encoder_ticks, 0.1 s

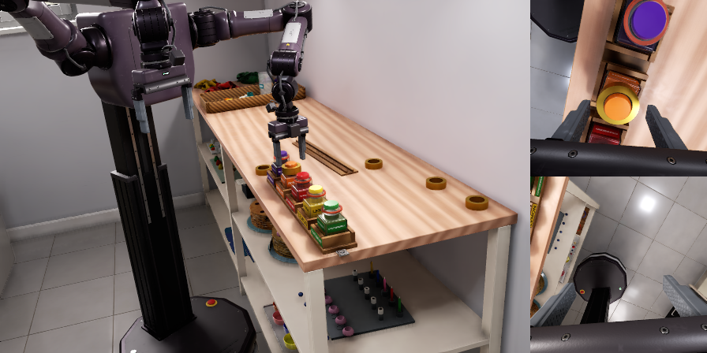R joints -40 140 52 108 -77 33 149, 464 -217 360, 0 0 -100, 0 -100 0, 110. L joints 93 50 -112 111 -71 -6 -49, 420 214 123, 0 0 -100, 32 95 0, 70. Torso joints 861. Base. Camera 1423 -830 639, -68 63 -36, 71 70 -10
1588,3640,2637,3273,1176,2427,3742,110,3101,2619,774,3310,1244,1985,1491,70,861,0,0,2048

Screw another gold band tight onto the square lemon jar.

1587,3640,2637,3274,1177,2425,3743,110,3076,2628,807,3309,1226,1976,1788,70,863,0,0,2048
